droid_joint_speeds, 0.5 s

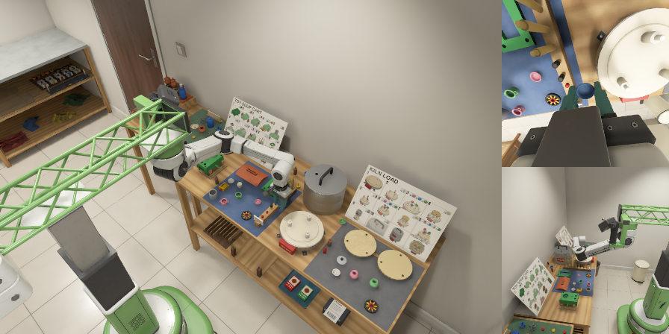R joints -17 68 93 94 -68 -88 -76, 710 -259 936, -1 0 -100, -2 -100 0, 33. Torso joints 525. Base. Camera -176 -936 2305, 51 49 -71, 67 -74 -4

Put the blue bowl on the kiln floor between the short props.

[0.62, 0.04, -0.10, -0.37, -0.04, 0.04, 0.37, 0.69, 0.001, 0.000, 0.000, 0.000]
